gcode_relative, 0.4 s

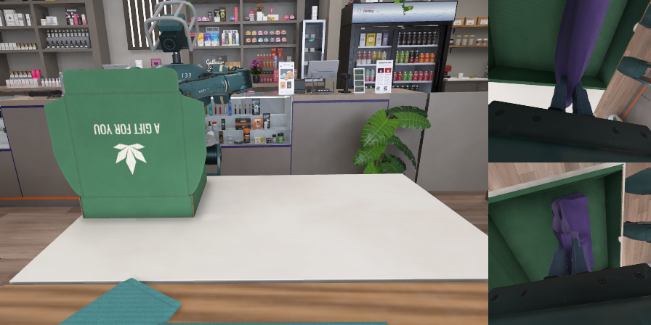R 521 -91 171, -22 0 -97, -97 -3 22, 8. L 514 104 173, -22 0 -98, -97 -3 22, 10. Base. Camera 1586 385 472, -95 -5 -30, -4 100 -2

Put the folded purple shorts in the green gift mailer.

T1 G91 G1 X26.4 Y1.6 Z-30.2 A0.4 B-4.6 C0.0 S4.4
T2 G91 G1 X26.3 Y1.6 Z-29.6 A0.2 B-4.7 C-0.4 S5.1
